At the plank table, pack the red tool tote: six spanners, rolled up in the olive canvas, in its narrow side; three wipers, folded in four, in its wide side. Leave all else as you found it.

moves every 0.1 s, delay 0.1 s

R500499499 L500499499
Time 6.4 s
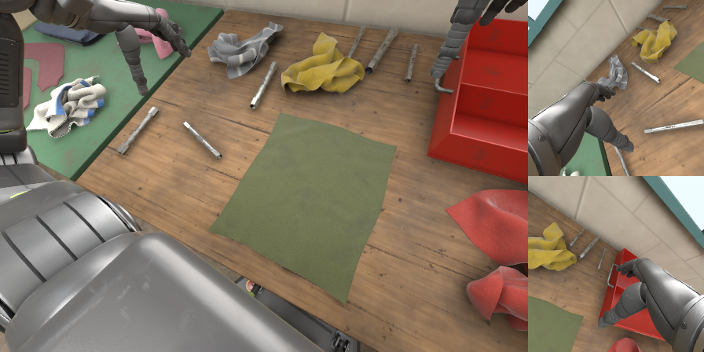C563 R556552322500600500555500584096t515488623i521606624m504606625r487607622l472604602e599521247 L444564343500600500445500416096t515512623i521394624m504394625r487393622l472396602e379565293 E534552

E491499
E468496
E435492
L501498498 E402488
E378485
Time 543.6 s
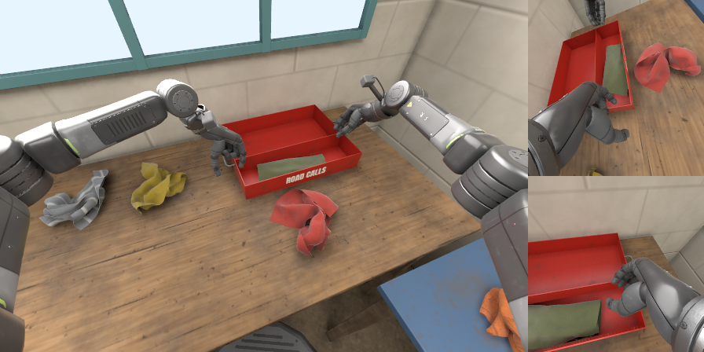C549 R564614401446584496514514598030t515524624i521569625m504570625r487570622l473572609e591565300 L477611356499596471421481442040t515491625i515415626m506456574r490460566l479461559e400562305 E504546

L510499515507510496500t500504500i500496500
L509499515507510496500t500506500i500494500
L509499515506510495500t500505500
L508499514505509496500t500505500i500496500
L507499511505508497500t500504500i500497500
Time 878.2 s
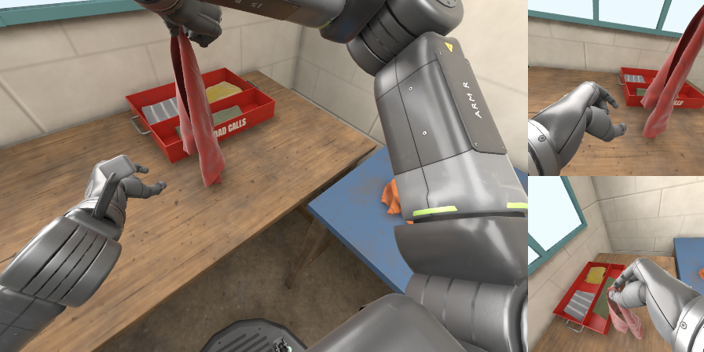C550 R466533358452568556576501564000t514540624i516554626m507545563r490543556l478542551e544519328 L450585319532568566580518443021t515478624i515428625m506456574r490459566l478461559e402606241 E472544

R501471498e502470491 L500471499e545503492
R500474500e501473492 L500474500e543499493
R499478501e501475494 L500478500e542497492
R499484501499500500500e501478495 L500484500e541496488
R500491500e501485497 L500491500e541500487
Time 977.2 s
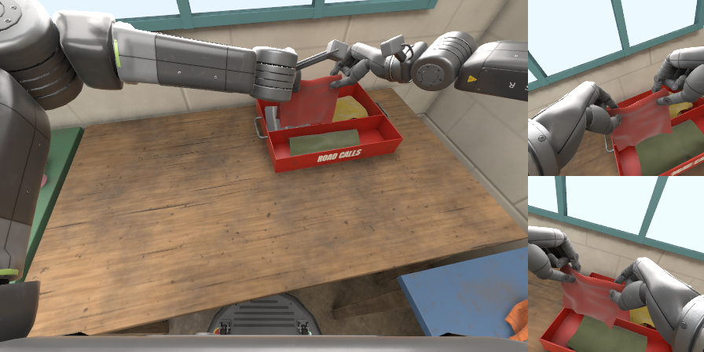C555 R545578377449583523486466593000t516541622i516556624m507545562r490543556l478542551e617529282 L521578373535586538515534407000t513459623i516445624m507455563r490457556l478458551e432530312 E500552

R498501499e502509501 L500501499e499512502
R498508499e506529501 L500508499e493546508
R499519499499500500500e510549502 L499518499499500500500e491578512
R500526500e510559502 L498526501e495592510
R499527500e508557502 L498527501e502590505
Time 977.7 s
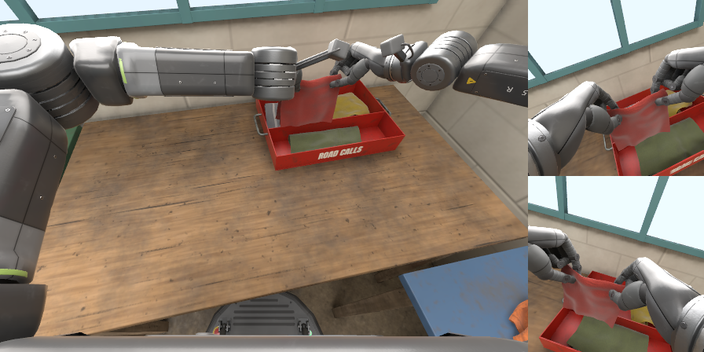C555 R544579376449583522485466593000t516541622i516556624m507545562r490543556l478542551e620536281 L521579372535586537515534407000t513459623i516445624m507455563r490457556l478458551e430543314 E500552

R499523499e505550502 L499524499e506578502
R499518498e504542502 L499518498e509564501
R499514498e503541503 L499514498e513563500
R499510498e503542503 L499511498e518564499
R499503498501500500500e501533502 L499504499501500500500e520551496
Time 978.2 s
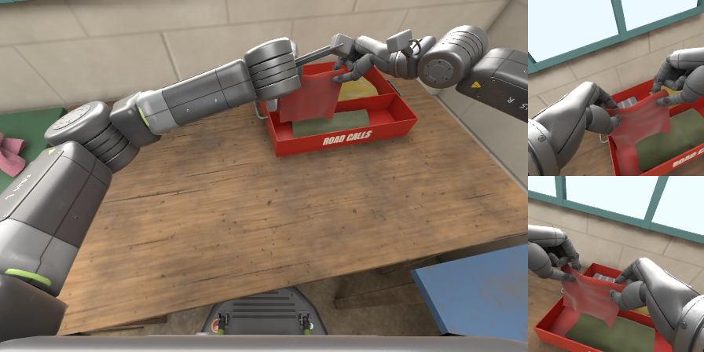C558 R544579371449583522485466593000t516541622i516556624m507545562r490543556l478542551e623550277 L521579367535586537515534407000t513459623i516445624m507455563r490457556l478458551e433570310 E500552

Re500516501 L499498499e514527495
hold
hold
hold
hold
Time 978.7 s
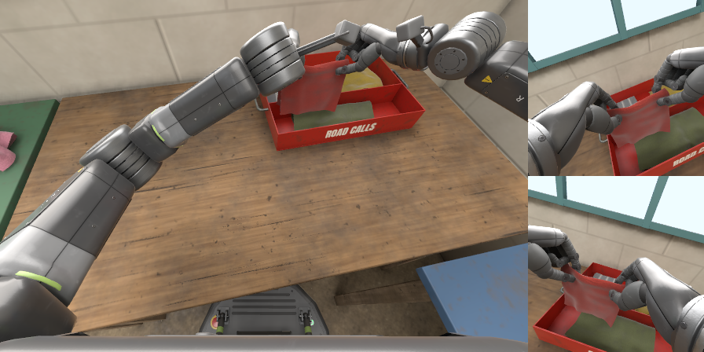C559 R544576368449583523486465593000t516541622i516556624m507545562r490543556l478542551e623554275 L520576365535586537514534407000t513459623i516445624m507455563r490457556l478458551e438579307 E500552

hold
hold
hold
hold
hold
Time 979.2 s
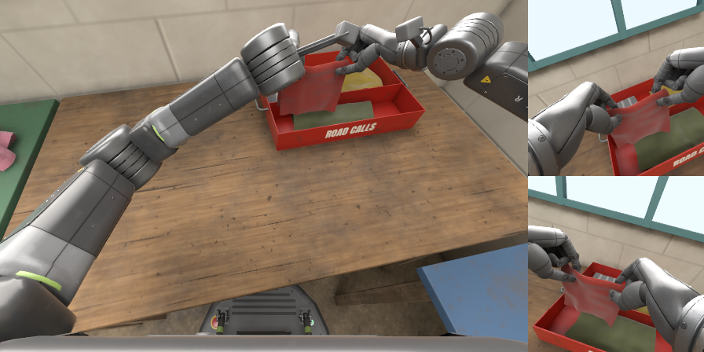C559 R544576368449583523485466593000t516541622i516556624m507545562r490543556l478542551e623554275 L521576365535586537514534407000t513459623i516445624m507455563r490457556l478458551e438579307 E500552

hold
hold
R499500500 L499501499
R499503501 L499503500
R499507502 L498507502
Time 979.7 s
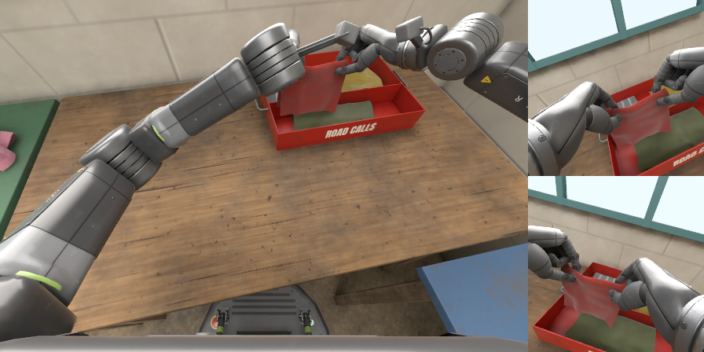C559 R544576368449583523485465593000t516541622i516556624m507545562r490543556l478542551e623554275 L521576365535586537514534407000t513459623i516445624m507455563r490457556l478458551e438580307 E500552

R499510503 L498510504
R498511506 L498512506
R497512509 L498512508
R497511511 L497511510
R496510512499500499500 L496510512
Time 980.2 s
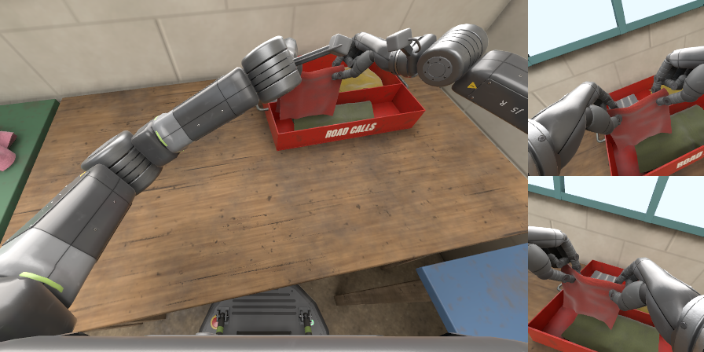C559 R544581371449583523485466593000t516541622i516556624m507545562r490543556l478542551e622557277 L520582368535586537514534407000t513459623i516445624m507455563r490457556l478458551e437582306 E500552

R496508514 L495509514
R496508515 L495508515499500499500
R496509516 L495509516
R496509516499501500500 L496509516499500500500
R496510516 L496510517499500500500e501497502
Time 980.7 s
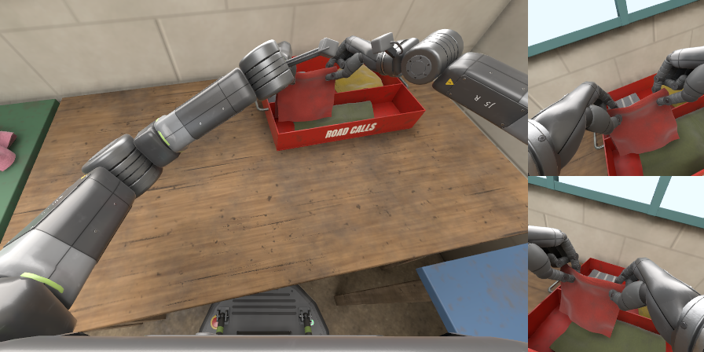C559 R543587379449583522485467593000t516541622i516556624m507545562r490543556l478542551e617559282 L519587375536586536515533407000t513459623i516445624m507455563r490457556l478458551e437583305 E500552

R496510516498500499500 L496509517498500499500
R496511516498500499500 L495511516498500499500
R495511517498500500500 L496512516498500500500
R495513517498501500500 L496513517497500500500
R496513517498502500500 L496512517497500501500
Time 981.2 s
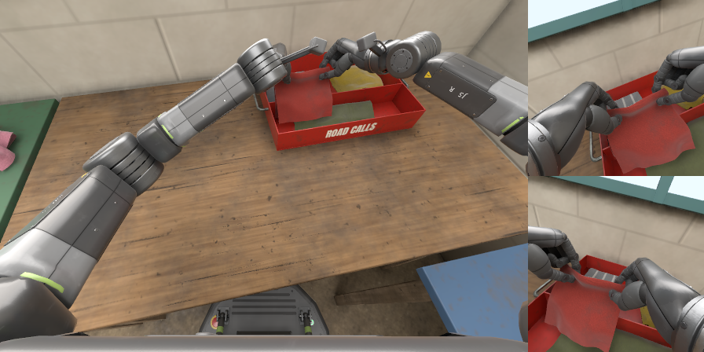C559 R541593388449584519485470594000t516541622i516556624m507545562r490543556l478542551e610561289 L517593384536587533515530406000t513459623i516445624m507455563r490457556l478458551e438583305 E500552

R496513516498504501500 L496512518497500503500
R496512516499505501500 L496511518497500504500
R496512517501506502500 L496510519496501504500
R495511518502507502500 L495511520496501503500
R495511518503507502500 L495509520498501502500
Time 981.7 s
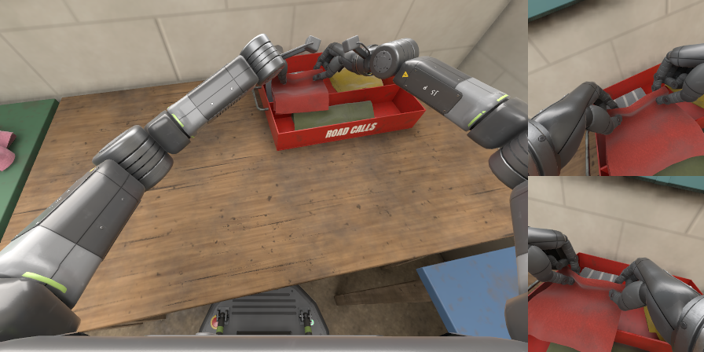C559 R539600398449584520492472596000t516541622i516556624m507545562r490543556l478542551e602564295 L515600394532591527513524404000t513459623i516445624m507455563r490457556l478458551e444579307 E500552

R495509519503507503500 L495509521499501500500
R495508519504507503500 L495507521499502499500
R495505519504506503500 L494506520499502498500e513484504
R496505517504505502500 L495504517e512481504
R497503515503504502500 L495502515501501499500e513482503
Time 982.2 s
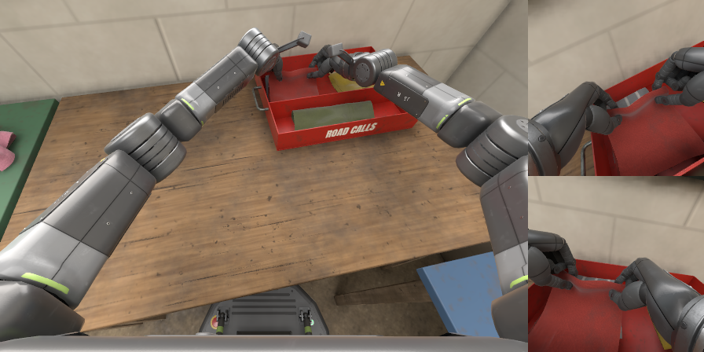C559 R537606408448580530505467594000t516541622i516556624m507545562r490543556l478542551e593568299 L514606405532592522509520402000t513459623i517445624m507455563r490457556l478458551e451573308 E500552

R497501510502503501500 L497501510e512487502
R498499506 L497500506e510491501
R498499502501501500500 L498499502
hold
hold
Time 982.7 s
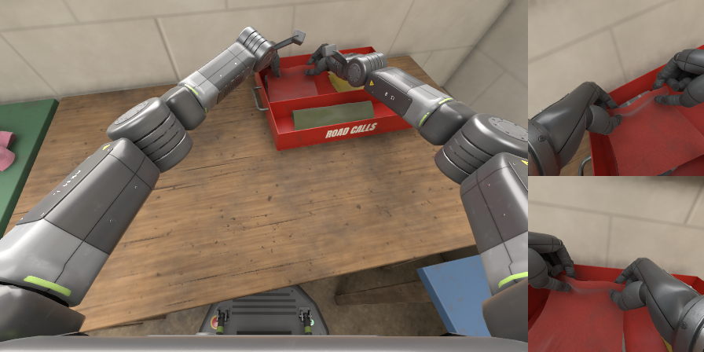C559 R536607414447578535509465593000t516541622i516556624m507545562r490543556l478542551e587570302 L512607411533592522509521403000t513459623i517445624m507455563r490457556l478458551e455567309 E500552

hold
hold
hold
L499499498
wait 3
Rt500512496i502487495 Lt504485494i503516493m500500501r500500501
Rt500510497i502489496 Lt502493498i501509497m500502503r500501502l501502502
Rt500508497i501490497m500500501r500500501 L499499499t501504501i499499500m500501506r500501505l500501504
R499499499t500502499i501495499m499500504r500499502l501498502 Lt501507502i498495501m499501509r500502505l500502505e503495501
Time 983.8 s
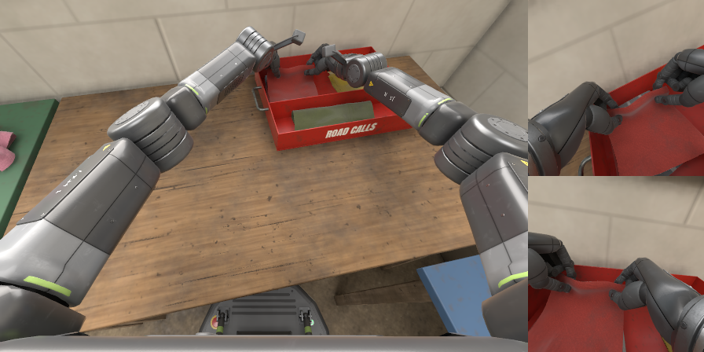C559 R536607414447577535510464593000t516541623i516557624m507545562r490543556l478542551e587570302 L512607411533592522509521403000t514460623i517445625m507457565r490458557l479460552e455567309 E500552

R499499500t499493501i499504500m499500506r500498505l500499504 L499500500t502510502i499492501m499500508r500501504
R498500500t499490502i499507501m500499506r500498508l500498505 L498500501t501508501i499493501l500500502
R498500500t499489501i499509501r500498507 L498500500i499495500r500500502l501500502
R498499500t500492501m500500503r500499505l500500502 L498499500t500503500r500500502e505494500
R498498501t500495500i500505500r500500502l501500502 L498499500t500503500i500497500r500500502l500500502e507493500
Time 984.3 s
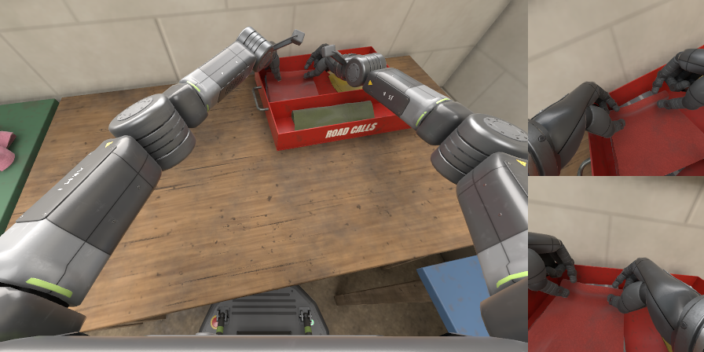C559 R536608415447577535510464593009t515530624i515564625m507544569r490540564l478539556e586570302 L512608412533592522509521403008t515470625i515436625m506457574r490459563l479461557e457566309 E500552

R498499501t500496500m500500502r500500501l501499502 L498498501t500504500i500496500r500500502l500500502e509494500
R498499501t500496500i500504500m500500502l500500502 L498499501t500504500i500496500e510496499
R498499501t500496500i499504500m500500502l500500502 L498499501t500504500i500495500r500501501
R498496501t500496500i499504500m500500502 L499496501t500503500r500501501
R499493501i500503500 L498494500501500499500t500503500i500496500
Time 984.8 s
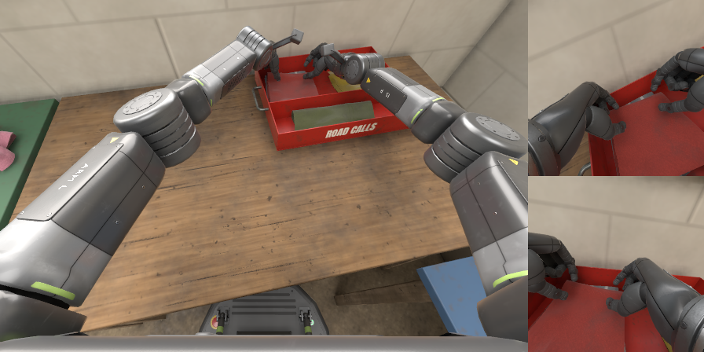C559 R536608417447577535510464593018t515524624i515570625m506544573r490540566l478539559e584570303 L512608414533592522509521403017t515475625i516431625m506457574r490459566l478461560e460563309 E500552

R500490501t500498500i500502500m500499501 L497490500502500500500t500503500
R500487501501500500500 L496488500502500500500
R500484500502500500500 L496483499503500500500
R502481498503500499500 L496481496504500500500
R502478496504500499500 L496479494506500501500e474495504
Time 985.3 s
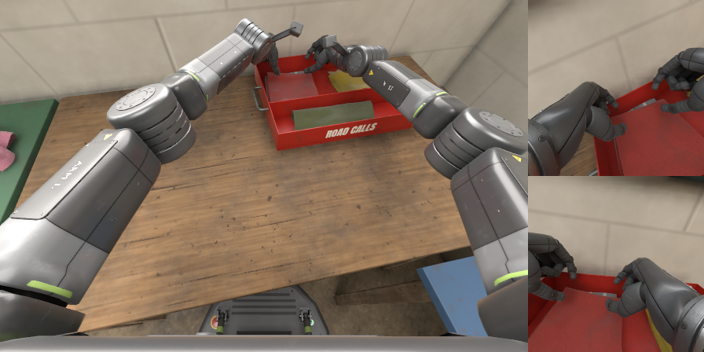C559 R537603418447577536510463592021t515522624i515572625m507543574r490540566l479539560e583569304 L511602415533591526509524403021t515479625i516428625m506457574r490460566l478461560e458562310 E500552

R503476494504500500500 L496477492506500500500
R507477491504501499500 L495477489506501500500
R510477488504501499500 L496478486506501500500
R514478486504501498500 L496479483505500501500
R518480483503500498500 L497480480505500500500
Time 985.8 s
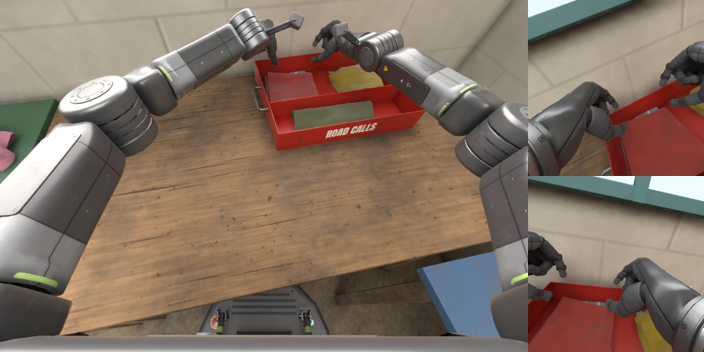C559 R541591415449575543510456589021t515522624i515572625m507543574r490540566l479539560e592564301 L509591411533588535508535407021t515479625i516428625m506457574r490460566l478461560e443560311 E500552

R521481481502501498500 L496481478504500500500
R521481480502501498500 L496483477504500500500
R520483481502501497500 L497483478504500500500
R518486483502501497500 L497485481503500500500e486495498
R514488487 L497489485502500501500
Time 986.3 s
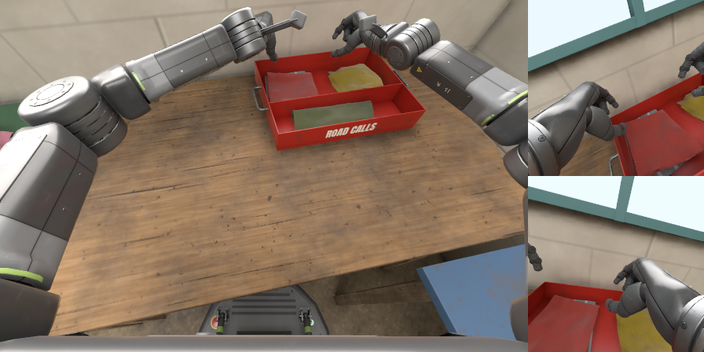C559 R552582407454575547510452587021t515522624i515572625m507543574r490540566l479539560e606562293 L508582400532585542508542410021t515479625i516428625m506457574r490460566l478461560e431559311 E500552

R509491491501500499500 L497492490
R504495495 L499496494
L499497497
L499498498
hold
R499498498
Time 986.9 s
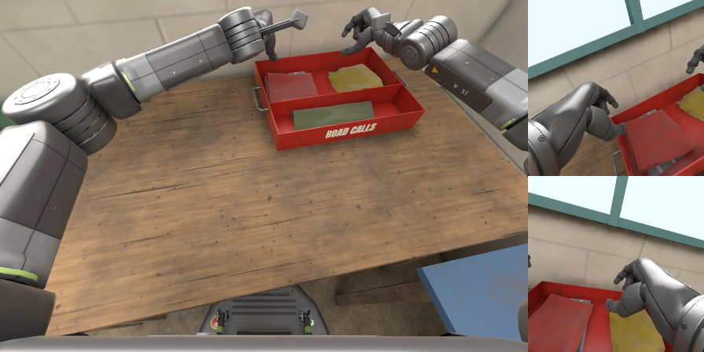C559 R556580404455575548509451586021t515522624i515572625m507543574r490540566l479539560e610561289 L507580397531585543508543410021t515479625i516428625m506457574r490460566l478461560e427558310 E500552

R499499498
R500501500499501498500
R501504501497502497500t500499500i500501500
R503508503495503495500
R506512505493505493500t500498500
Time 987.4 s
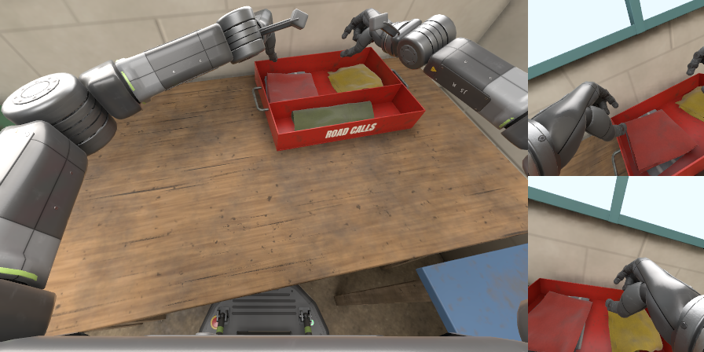C559 R557581404458578546509453588022t515522624i515573625m507543574r490540566l479539560e610560289 L507580397531585543508543410021t515479625i516428625m506457574r490460566l478461560e427558310 E500552

R508515508490507491500
R509518509488507490500i500501500
R509520509488507489500
R509520509489507489500
R509520509489507489500
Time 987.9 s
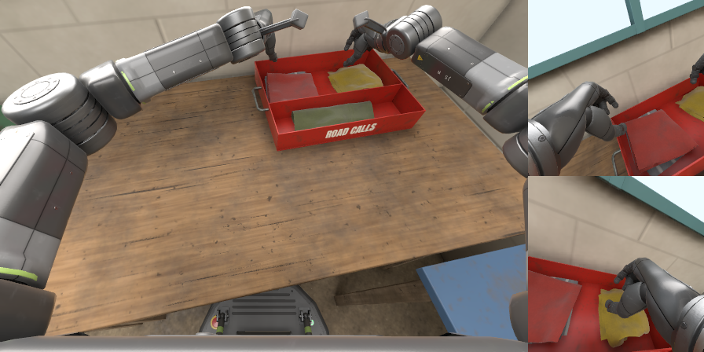C559 R563592408477591534513469594024t515520624i515574625m507543574r490540566l479539560e603557295 L507580397531585543508543410021t515479625i516428625m506457574r490460566l478461560e427558310 E500552

R508520508489506490500
R508520507490504490500
R507520507491503491500
R507518506492502492500
R505518505493501493500
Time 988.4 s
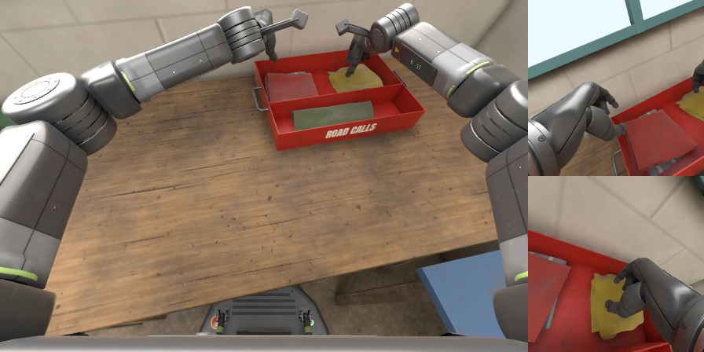C559 R568603412495598517517484597024t515520624i515574625m507543574r490540566l479539560e590556303 L507580397531585543508543410021t515479625i516428625m506457574r490460566l478461560e428558310 E500552

R505517503494501495500
R503516501496501496500
R501512500498501498500
R500509499499500499500
R500505499
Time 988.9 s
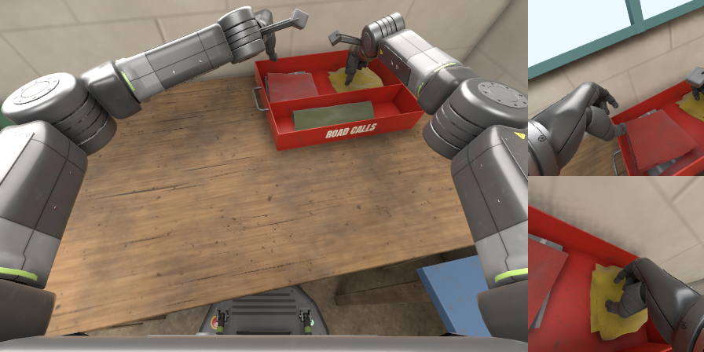C559 R570612414501600509518491598024t515520624i515574625m507543574r490540566l479539560e577559307 L507580397531585543508543410021t515479625i516428625m506457574r490460566l478461560e428558310 E500552

R499503498
R499501498500500500500
hold
R499498498
hold
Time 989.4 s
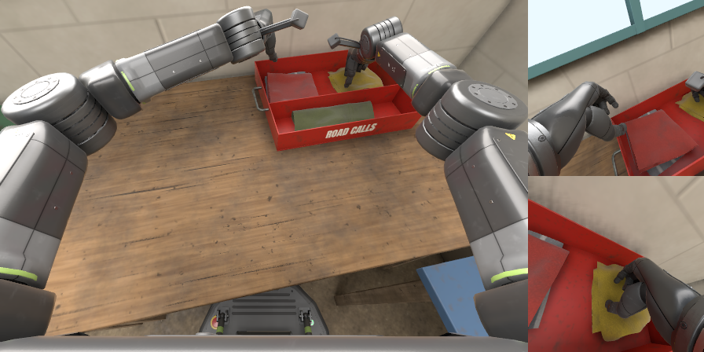C559 R570614414501600508517492598024t515520624i515574625m507543574r490540566l479539560e575560308 L507580397531585543508543410021t515479625i516428625m506457574r490460566l478461560e428558310 E500552

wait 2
R499500498
R499502498499500500500
R498503498
R498503497
R498503497t501501500i500498500
R500503497499500500500t501505499i501495499l500500499
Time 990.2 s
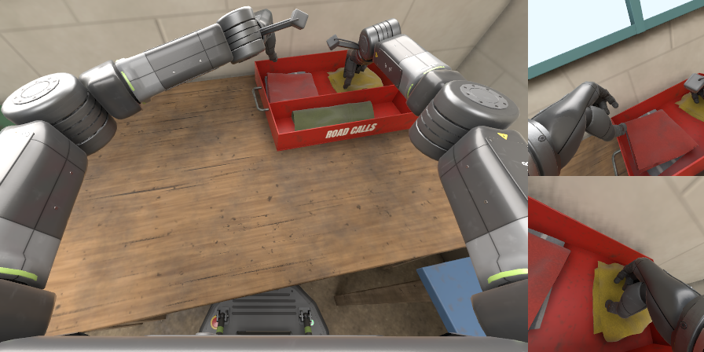C559 R570616414501600507517493598024t515520624i515574625m507543574r490540566l479539560e573560308 L507580397531585543508543410021t515479625i516428625m506457574r490460566l478461560e428558310 E500552

R499502498t501512498i501489498m500500497r500500497l501500498
Rt501518496i502484496l501500497
Rt501512498i501489498m500500497r500500497
Rt500504500i500496500m500500497r500500497l501500497
Rt499498501i499502501m500500497r500500497
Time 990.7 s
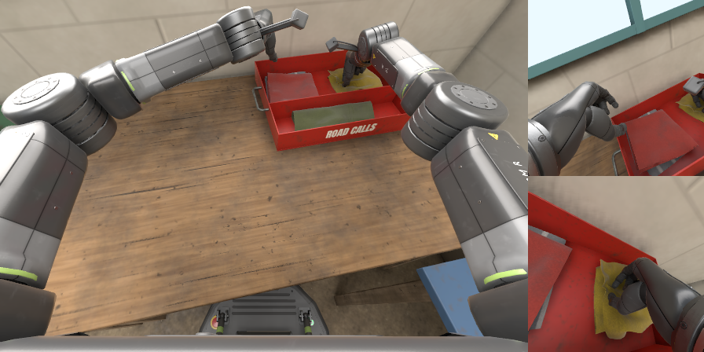C559 R570617414501600506517494598000t516536621i517559622m507543571r490540563l479539557e570561309 L507580397531585543508543410021t515479625i516428625m506457574r490460566l478461560e428558310 E500552

Rt499497501i499503501m500500497r500500497l500500498
Ri499503501r500500499
Rt500496501i499504501m500500502r500500502l500500501
Rt500497502i499505502m499500507r500500506l500500505
Rt500502500i500499500m500500505r500501504l500500504
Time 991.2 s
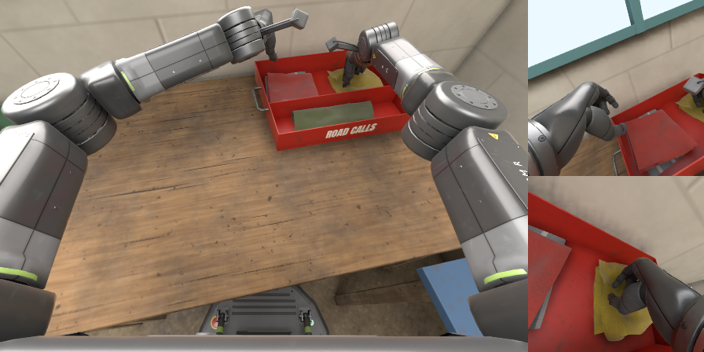C559 R570617414501600506517494598005t515533623i516562624m507543568r490540561l479539555e570561309 L507580397531585543508543410021t515479625i516428625m506457574r490460566l478461560e428558310 E500552

Rt500500501i500501501m500501504r500501503l500500503
hold
Rt501507498i501493498m500500499r500500499l500500499
Rt501517495i502483495m500500497r500500497l500500497
Rt502520493i503481493l501500497
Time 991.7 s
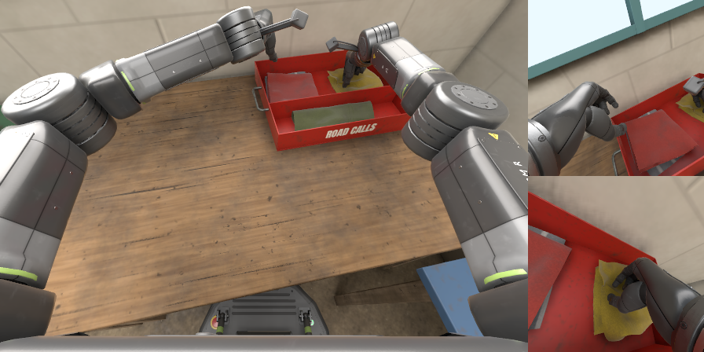C559 R570617414501600506517494598001t516536623i516560624m507544573r491540565l479539558e570561309 L507580397531585543508543410021t515479625i516428625m506457574r490460566l478461560e428558310 E500552

Rm500500497r500500497l501501497
Ri502488495m500500497r499500497
Rt501512495m500500497l500500498
Rt501513495m500500497r500500497l500500498
Ri502487495m500500497l500500498
Rm500500497r500501497l500501498
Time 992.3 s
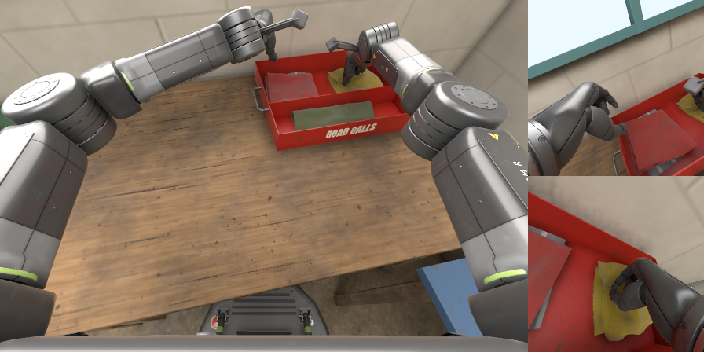C559 R570617414501600506517494598000t516542622i516555623m507544568r490540560l479540554e570561309 L507580397531585543508543410021t515479625i516428625m506457574r490460566l478461560e428558310 E500552

Rt501513495m500500497l500501498
R499499497t501514495i502486495m500500497
Rm500501498r500501499l500501499
hold
Rt502516494i503485494r500501499
Rr499501499
Ri503484493
Rt501517493
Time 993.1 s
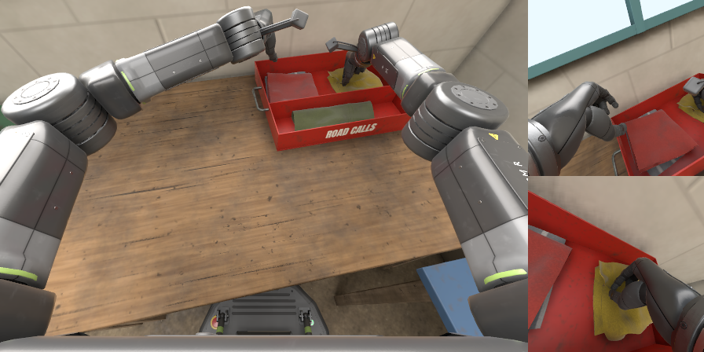C559 R570617414501600506517494598000t517542623i518555624m507545563r490542556l478541551e570561309 L507580397531585543508543410021t515479625i516428625m506457574r490460566l478461560e428558310 E500552

Rr500501500
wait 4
R499498496
hold
R500498497
hold
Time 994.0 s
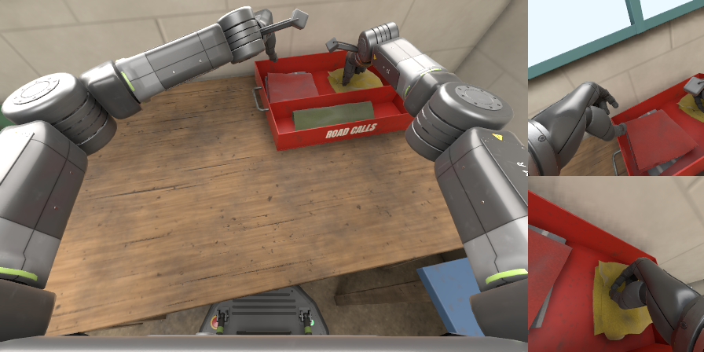C559 R570617414501600506517494598000t516542623i517555624m507545563r490543556l478542551e572561308 L507580397531585543508543410021t515479625i516428625m506457574r490460566l478461560e428558310 E500552

hold
R499496497
R499494497501500500500
R500491497502500500500
R501489496503500500500
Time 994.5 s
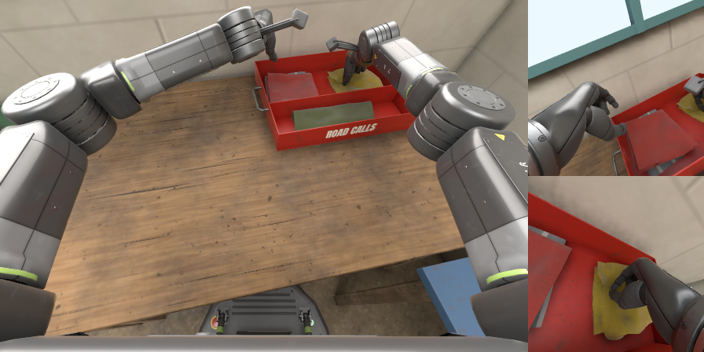C559 R570616414501600507517493598000t516542623i517555624m507545563r490543556l478542551e573560308 L507580397531585543508543410021t515479625i516428625m506457574r490460566l478461560e428558310 E500552

R501487495503500499500
R501485495504500499500
R500482495505500499500
R501480494505500500500
R502478493505500500500
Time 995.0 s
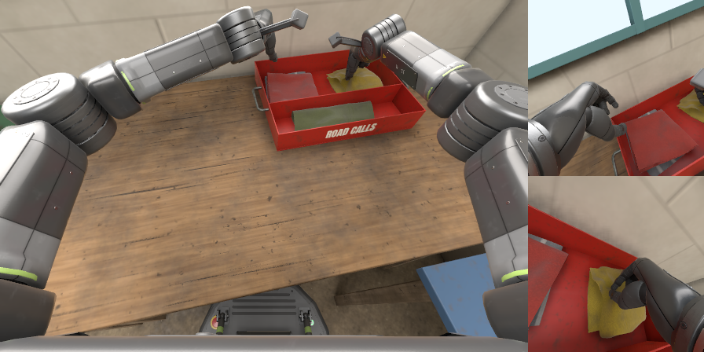C559 R571610413503599513517486598000t516542623i517555624m507545563r490543556l478542551e584558305 L507580397531585543508543410021t515479625i516428625m506457574r490460566l478461560e427558310 E500552

R503477493506500499500 L499499499501500500500
R502476493506500499500
R502476493506500499500
R502475493507500499500
R502473493507500499500
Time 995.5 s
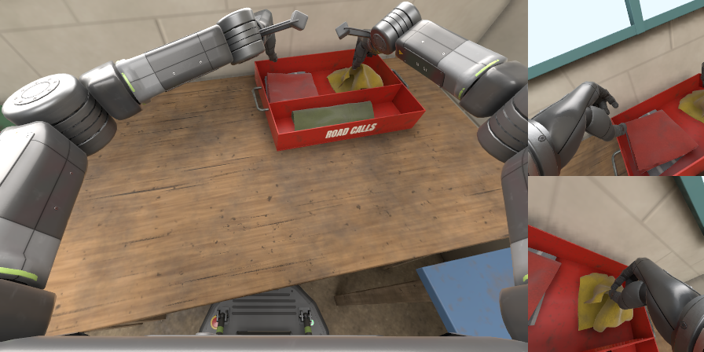C559 R572599410504597523517476596000t516542623i517555624m507545563r490543556l478542551e594554301 L507580397531584544508544410021t515479625i516428625m506457574r490460566l478461560e427558310 E500552

R502472493507499499500
R502472494507499499500
R502472494507499498500
R502472494507499498500
R501474495506499499500
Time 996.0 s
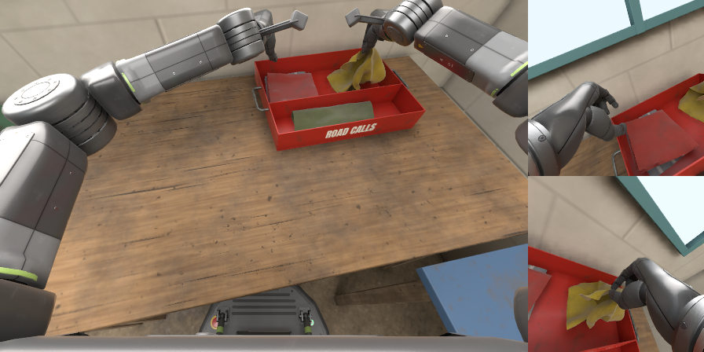C559 R574585408506593536515463592000t516542623i517555624m507545563r490543556l478542551e602550296 L507580397531584544508544410021t515479625i516428625m506457574r490460566l478461560e427558310 E500552

R501477495505498500500
R500483496504499500500
R501488497503499499500
hold
hold
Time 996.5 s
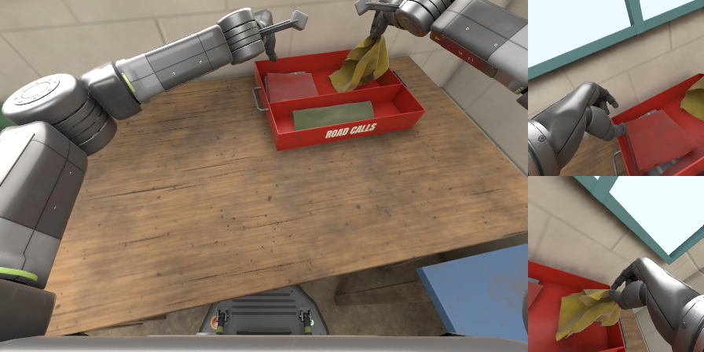C559 R575575407506590544513456589000t516542623i517555624m507545563r490543556l478542551e606547293 L507580397531584544508544410021t515479625i516428625m506457574r490460566l478461560e427558310 E500552

hold
hold
hold
R498498500
hold
hold
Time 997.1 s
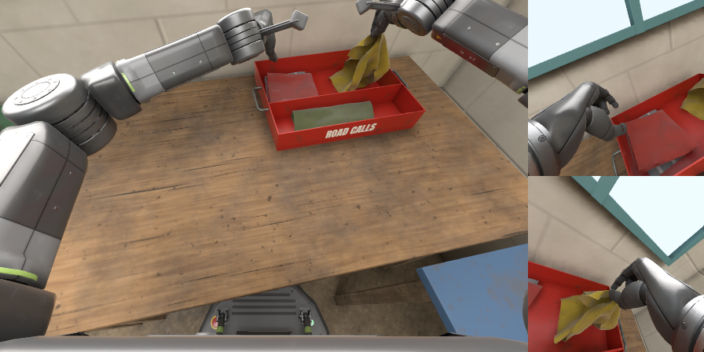C559 R575575407506589544512455589000t516542623i517555624m507545563r490543556l478542551e606547293 L507580397531584544508544410021t515479625i516428625m506457574r490460566l478461560e427558310 E500552

R499499499
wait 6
R499498499
R499497499 L499497499
R499490498501500500500e498495500 L500490498e506513497
R499480498e496487498 L500481498e512520492
R499472497e494480498 L499474498e518517489
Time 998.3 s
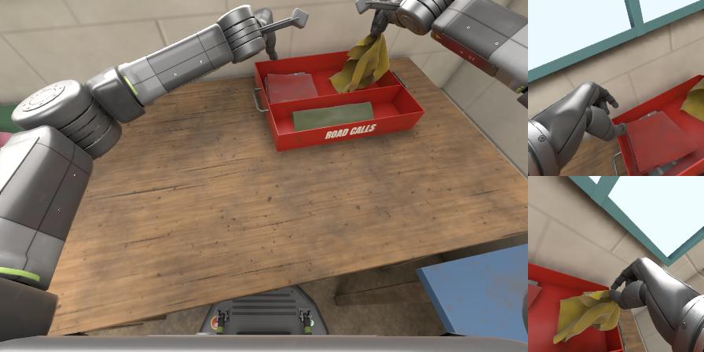C559 R574574407506589545512455588000t516542623i517555624m507545563r490543556l478542551e606548294 L508579397531584544508544410021t515479625i516428625m506457574r490460566l478461560e428561310 E500552

R499471497e493478499 L498471498501500500500e521510488
R499474499e492479499 L498475499e521504489
R499478500e492480500 L499479500e520499489
R499483500e493481500 L499483500e521498489
R499486500e493482499 L499486500500500499500e522499487
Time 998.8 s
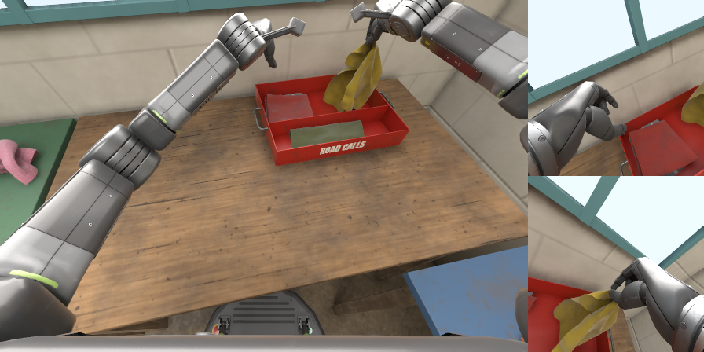C556 R574574413506589545512455588000t516542623i517555624m507545563r490543556l478542551e603550299 L507579403531584544508544411021t515479625i516428625m506457574r490460566l478461560e437578311 E500552

R499493500e495489500 L499494499e520504489
R499499499 L499500499500500500500e514506494
hold
hold
hold
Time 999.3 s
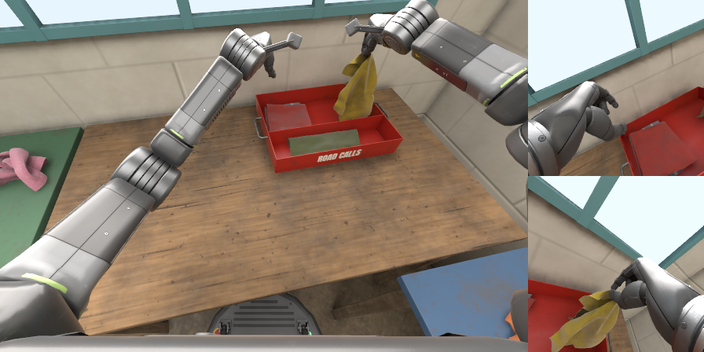C555 R575577416506589545512455588000t516542623i517555624m507545563r490543556l478542551e602551300 L507583406531584544508544410021t515479625i516428625m506457574r490460566l478461560e445585308 E500552

hold
hold
hold
hold
hold
